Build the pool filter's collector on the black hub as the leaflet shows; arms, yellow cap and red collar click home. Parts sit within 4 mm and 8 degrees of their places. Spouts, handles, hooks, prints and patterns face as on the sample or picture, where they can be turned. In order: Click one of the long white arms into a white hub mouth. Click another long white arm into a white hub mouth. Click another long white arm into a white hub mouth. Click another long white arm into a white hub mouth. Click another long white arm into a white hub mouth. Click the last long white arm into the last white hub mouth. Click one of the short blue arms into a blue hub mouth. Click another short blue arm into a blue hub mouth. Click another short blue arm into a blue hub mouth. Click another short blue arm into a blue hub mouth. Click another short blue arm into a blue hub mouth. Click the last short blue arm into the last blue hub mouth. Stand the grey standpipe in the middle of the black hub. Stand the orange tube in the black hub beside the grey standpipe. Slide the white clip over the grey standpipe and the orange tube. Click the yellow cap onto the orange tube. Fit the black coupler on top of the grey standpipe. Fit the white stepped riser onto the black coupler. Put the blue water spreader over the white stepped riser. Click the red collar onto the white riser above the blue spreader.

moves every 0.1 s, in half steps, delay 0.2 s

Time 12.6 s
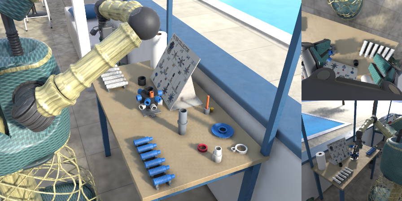C535 R441665604499600500464500593112e494588497

hold
R500494500
R500482500e500482500
R500466500e500464500
R498454501e500454500
R497448500e499454498
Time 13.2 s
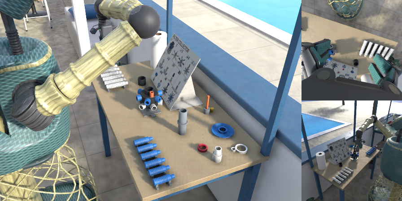C535 R441661604499600500464500593112e494584497

R500450500e499456498
R500456500e500458500
R500460500e500458500
R498466501e501460502
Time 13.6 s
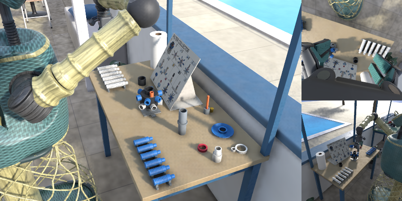C535 R441651604500600500463500593112e494577497

R500476500e503468503
hold
R500500500
hold
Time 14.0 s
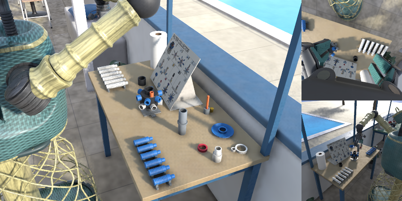C535 R441645604500600500464500593112e494568497

hold
hold
B499500502
B496500510
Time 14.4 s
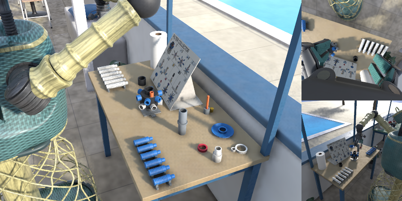C535 R441645604500600500463500593112e494568497

B492500522
B488500535
R494498502 B483499547
B479499557
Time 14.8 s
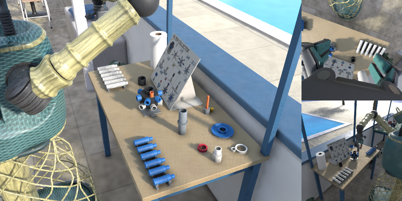C535 R433645608499600500458500591112e492568504

R496500501 B476499564
B473498571
B472498575
B472498575
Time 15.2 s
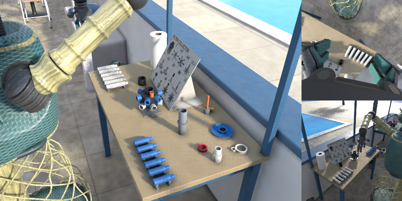C535 R403645617499600500441500581112e481568527

B473498573
R500498500 B474498570
B475498565
B478499557
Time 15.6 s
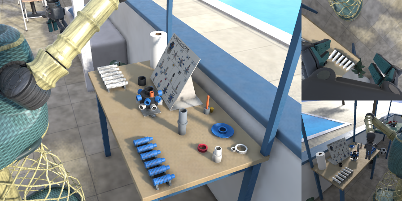C535 R367645620500600500425500566112e463568549

B482499546
R504500499 B486499536
B491499524
R503500500 B496500511
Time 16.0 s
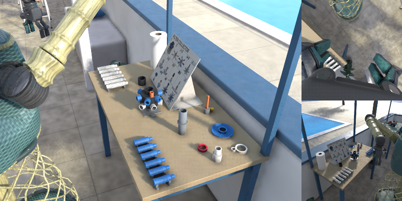C535 R345645617500600500416500555112e451568560

R503500500
hold
hold
hold
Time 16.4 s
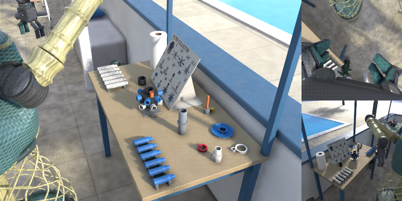C535 R341645616500600500415500552112e447568563

R497500500500500500460
R500500500500500500460
R500498500500500500460
R500498500500500500471
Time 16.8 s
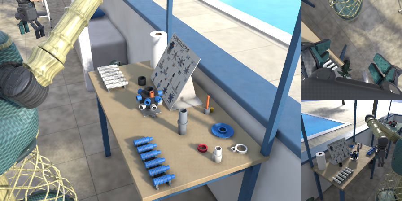C535 R340645616500600500415500552107e447568563

hold
hold
hold
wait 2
R501502504
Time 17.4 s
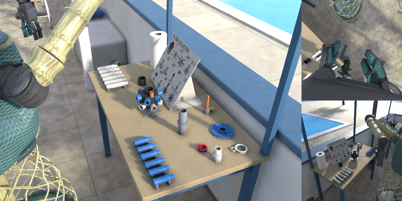C535 R341645616500600500415500552070e447568563

R506506513503504500500
R513512524508506501500
R521516533511508501500e509494489
R528520544515510502500e509492486
R536524553518512503500e512492484
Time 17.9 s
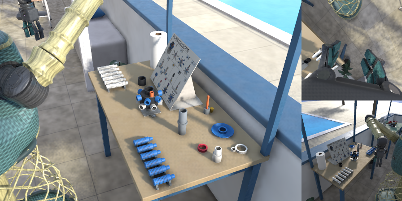C535 R342646619500600502416498554070e448568563

R545528564521514503500e517494483
R555530572524514503500e517492480
R563530575527514503500e520492477
R574530579530514503500e523492475
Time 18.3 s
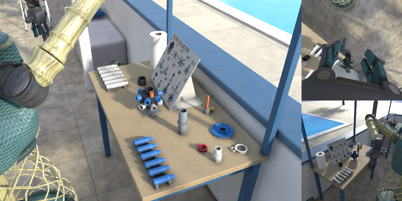C535 R350652630499599515421490561070e450567560

R585528579530512503500e525490470
R597528580532510504500e525490468
R604528576532510504500e526490466
R613526571534506502500e528490465
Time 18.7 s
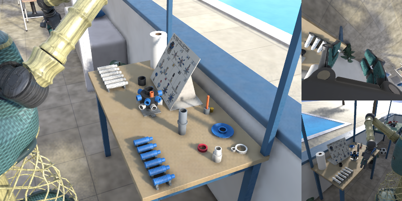C535 R368659649499593537429473565070e456565553

R619524563534502502500e530490461
R623524549531500505500e530490458
R627526535528496505500e531492457
R626528523524494503500e531492457
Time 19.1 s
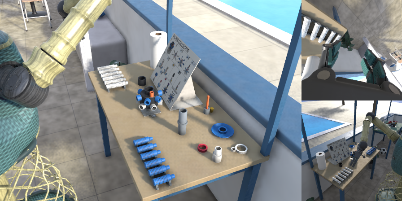C535 R390665662499583556431459560070e461564547

R621536514520494504500e525496465
R613548510514496509500e517502480
R600556508506500513500e510508496
R586560504500504516500e502510509
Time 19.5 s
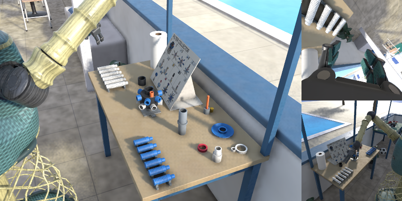C535 R420673668492571570432445548070e468563538

R572562498495504515500e495508515
R567564492491504514500e492508521
R565564483485504513500
R568566472479504513500
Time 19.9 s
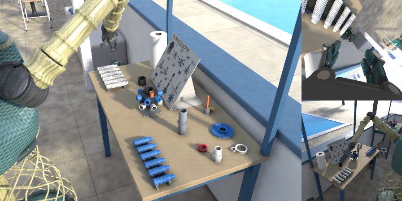C535 R438686668485570569439438550070e468565541

R570564465477506510500e486504520
R574562457474508507500e487506519
R574560448471508504500e486504520
R576554444470508502500e485502519
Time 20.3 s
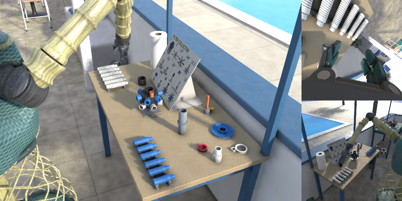C535 R453701661480579558447442561070e466567545

R578550440469510501500e485504519
R578544437467512499500e485504519
R577538436468514496500e485502519
R574532435468514494500e486502518
